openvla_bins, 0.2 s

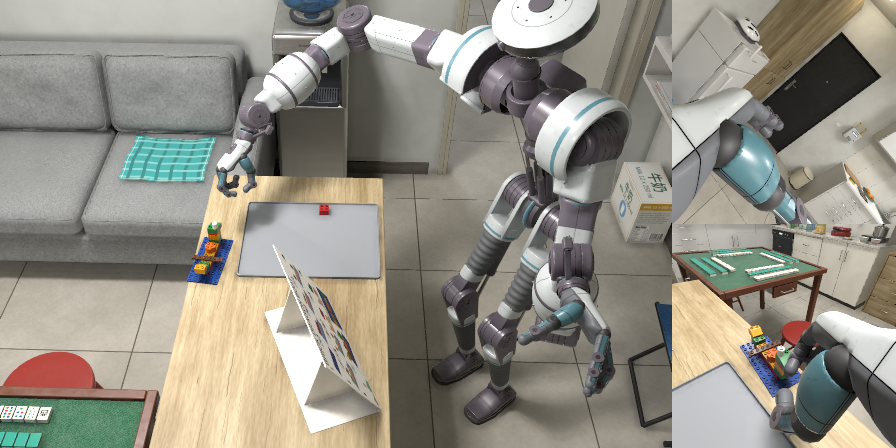R -299 -92 2238, 20 93 32, -85 32 -41, 9, tips 24 37 134, 26 79 135, 9 54 93. L 412 253 1328, -71 59 -40, -70 -49 52, 119, tips 21 14 152, 30 -130 154, 6 -130 154. Base. Camera 1616, 0 -73 -68

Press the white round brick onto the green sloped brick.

119 137 122 140 132 139 2 128 129 128 128 127 128 128 128 128 128 128 128 128 128 128 255 128 128 128 128 128 128 128 128 128 128 128 128
